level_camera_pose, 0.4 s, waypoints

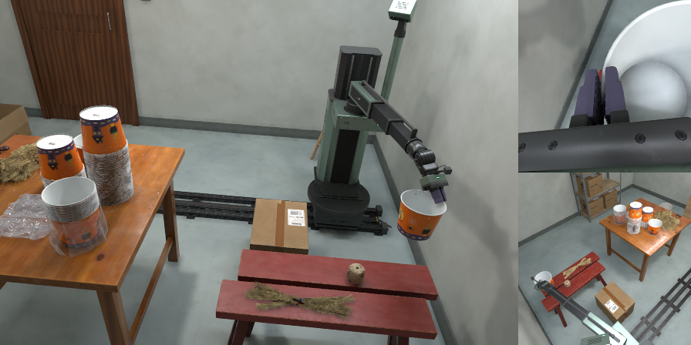R 789 909 1253, 25 62 -75, -91 -11 -39, 7. Base. Camera 1797, 3 54 84, 100 -5 0
R697727563525562425409489461007 B500500500

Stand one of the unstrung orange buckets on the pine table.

R697716563524563426409489461000
